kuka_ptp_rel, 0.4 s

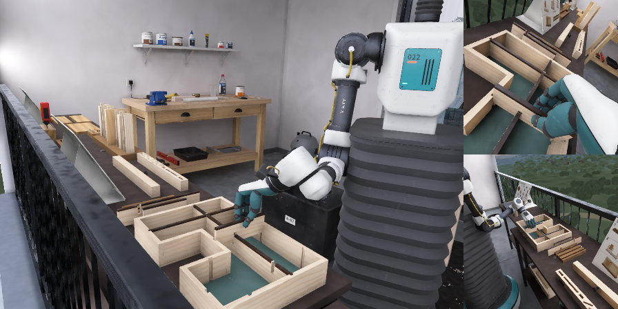R joints 5 2 94 -42 -102 108, 372 -372 93, 17 -16 -97, -38 -92 8, 3, tips 15 37 124, 22 56 126, 4 55 125, -12 52 121, -28 53 109. Torso joints 448. Base. Camera 1127 -64 509, -87 -40 -28, -43 90 3

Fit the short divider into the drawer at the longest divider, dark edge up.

PTP_REL {A1 -0.55, A2 -0.15, A3 -3.83, A4 0.37, A5 3.26, A6 2.98}
GRIP(0.0)
